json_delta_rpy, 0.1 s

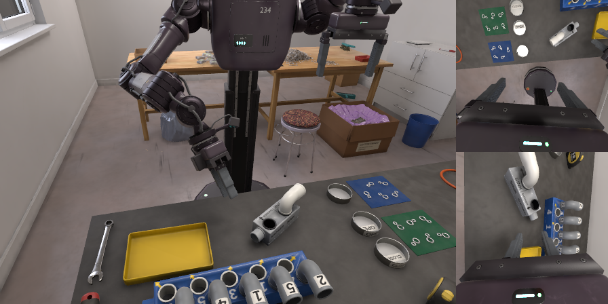R 631 -112 120, 46 41 -79, 76 27 59, 40. L 493 169 368, 0 0 -100, 0 -100 0, 110. Camera 1102 -152 543, -83 6 -55, 6 100 2

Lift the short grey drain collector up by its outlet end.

{"right": {"position": {"x": 8.5, "y": 11.3, "z": -6.4}, "rotation": {"roll": -3.3, "pitch": 0.9, "yaw": 4.1}}, "left": {"position": {"x": 0.0, "y": -0.1, "z": 0.0}}}
